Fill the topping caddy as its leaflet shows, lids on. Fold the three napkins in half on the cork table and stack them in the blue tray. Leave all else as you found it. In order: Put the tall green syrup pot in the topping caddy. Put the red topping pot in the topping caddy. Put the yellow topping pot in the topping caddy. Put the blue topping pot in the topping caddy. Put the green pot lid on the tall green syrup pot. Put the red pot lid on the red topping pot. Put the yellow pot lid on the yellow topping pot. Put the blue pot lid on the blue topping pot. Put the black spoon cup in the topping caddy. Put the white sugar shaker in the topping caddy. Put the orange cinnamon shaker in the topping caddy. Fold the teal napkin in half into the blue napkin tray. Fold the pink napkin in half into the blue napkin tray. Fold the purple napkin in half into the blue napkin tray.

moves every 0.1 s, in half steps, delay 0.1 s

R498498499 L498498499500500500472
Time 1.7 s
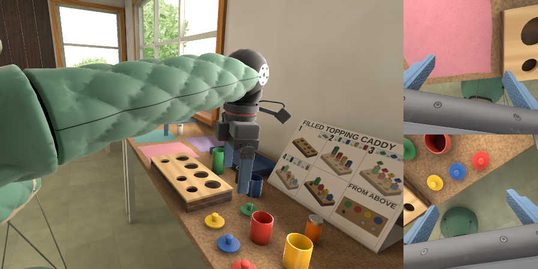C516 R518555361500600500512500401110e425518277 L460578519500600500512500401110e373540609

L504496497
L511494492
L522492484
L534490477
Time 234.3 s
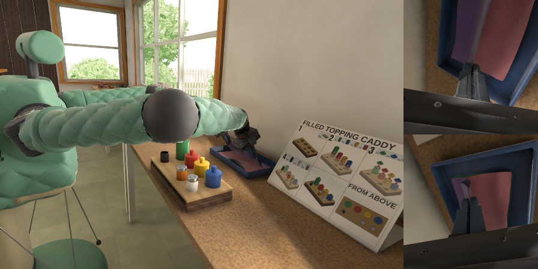C516 R563595490548584524425554461002e480523366 L540595535549584524425554462002e423542610

R483516494500500497500 L483516496501500499500
R485516492500500497500 L485516495
R486516494502500496500 L485516495501498499500
R485514495 L485514495503498497500
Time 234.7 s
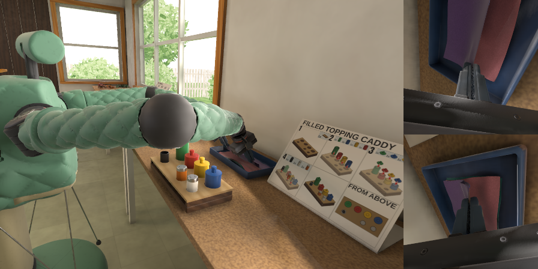C516 R560600488550583525426556462002e479525363 L537600533549583525425555462002e423545611

R485514492501500499500 L485514495502500496500
R485514492501500499500e504508504 L485514495
R487512495500500497500 L486512497
R490508498 L490510498501500499500
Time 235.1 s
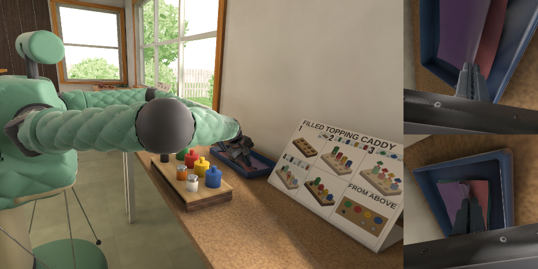C516 R558603487551582526427557462002e478526361 L535603532551582526426557463002e422546612

R493504498 L493504498
hold
hold
L497498503
R497494500500500500515 L497498503500500500515
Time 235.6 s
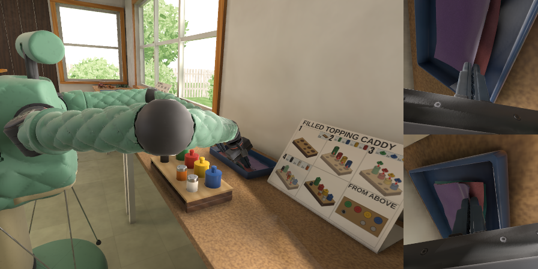C516 R557604487551582526427557462002e478527361 L534604532551582526427557463002e422547612

R499494501
R497492503 L497494500
hold
hold
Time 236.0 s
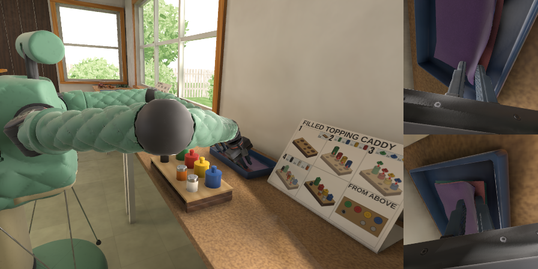C516 R557604487551582526427557462017e478527361 L534604532551582526427557463017e422547612

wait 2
R493490498 L494490500
R489482497 L490482498
R487476495 L487478495
R489476497 L487478495
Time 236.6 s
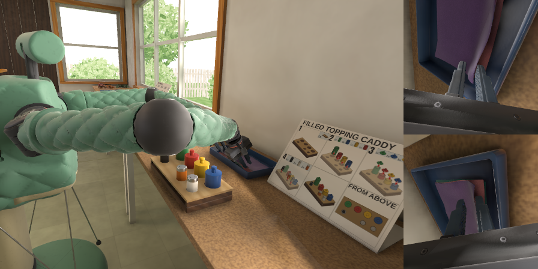C516 R556602486551582526427557462017e477526359 L533602531551582526427557463017e422546612

R489478497 L487476495
R489476497 L489474497
R487470498498500504500 L489470497497500506500e503492494
R485464498495500510500 L485464498495500510500e502490496
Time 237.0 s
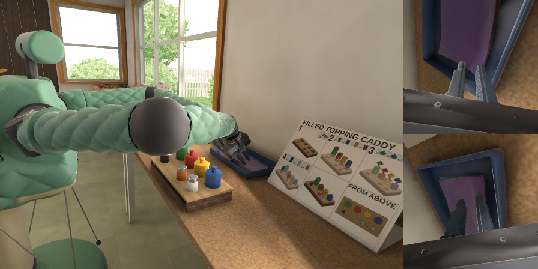C516 R554597485551582526427557462017e475525358 L531598530550582526426557463017e421543613

R483458499492500512500 L483458499492500512500e502490496
R482454501491500517500 L482456501491500517500e503488492
R483450502491500517500e509472527 L483450502491500517500e503488492
R482452501491500517500e509472527 L482452501492500515500
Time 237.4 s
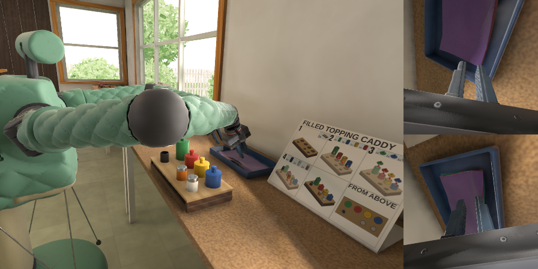C516 R550588485542589521421547459017e475519360 L528589530541589521421546460017e420538613

R484460501494500514500 L484460501495500513500
R489474500497500508500 L490476501495500510500
R494486500498500504500 L494486500
R496494501
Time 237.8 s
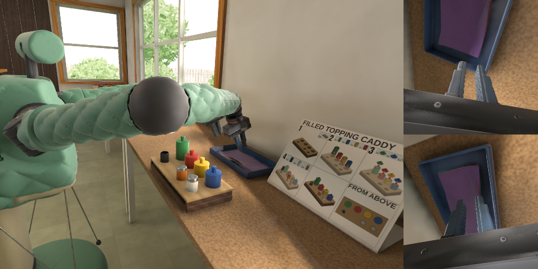C516 R548582485534592518418538458017e475516362 L525582530534593517417538458017e420536613

R497496503
hold
R497494500499500499540 L497494500500500500540
R494488500499500499540 L493486498500500500540
